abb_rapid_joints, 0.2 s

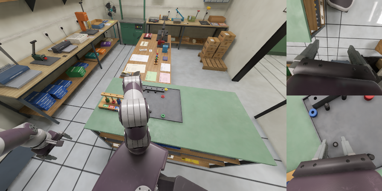R joints 58 8 79 72 -118 21 -31, 223 -582 59, -2 -58 -81, -100 3 0, 44. L joints -25 35 -7 107 0 44 31, 435 13 212, 0 0 -100, -11 99 0, 94. Torso joints 751. Base. Head -65 50. Camera -25 -72 802, 27 -58 -77, -90 -43 0
T_ROB_R: MoveAbsJ [57.7,8.5,79.0,72.1,-118.0,21.5,-31.4], vmax, fine, tool0;
T_ROB_R: g_MoveTo 44.0;
T_ROB_L: MoveAbsJ [-24.9,35.3,-6.5,107.0,0.3,44.2,31.2], vmax, fine, tool0;
T_ROB_L: g_MoveTo 94.0;
Set_torso [750.8];
Set_base [0.0,0.0,0.0];
Set_head [-64.8,50.0];

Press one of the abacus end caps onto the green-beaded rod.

T_ROB_R: MoveAbsJ [57.7,8.9,79.0,71.7,-118.0,21.5,-31.4], vmax, fine, tool0;
